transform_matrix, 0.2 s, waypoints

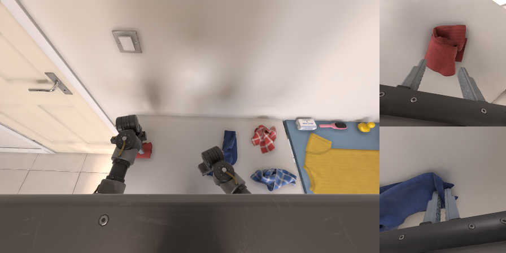R 348 -101 775, 3 -4 -100, -49 87 -5, 9. L 452 243 847, 0 0 -100, 98 17 0, 60. Base. Head 0 60. Camera 116 0 1618, 50 0 -87, 0 -100 0
right matrix: -0.873 -0.486 0.028 0.348 -0.487 0.872 -0.045 -0.101 -0.003 -0.053 -0.999 0.775; gripper: 0.009
left matrix: -0.173 0.985 0.004 0.452 0.985 0.173 -0.002 0.243 -0.002 0.003 -1.000 0.847; gripper: 0.060
base: 0.000 0.000 0.000
head: 0.000 1.046

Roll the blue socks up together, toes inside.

right matrix: -0.875 -0.484 0.023 0.349 -0.485 0.873 -0.043 -0.104 0.001 -0.049 -0.999 0.773; gripper: 0.006
left matrix: -0.173 0.985 -0.008 0.452 0.985 0.173 0.001 0.243 0.002 -0.008 -1.000 0.847
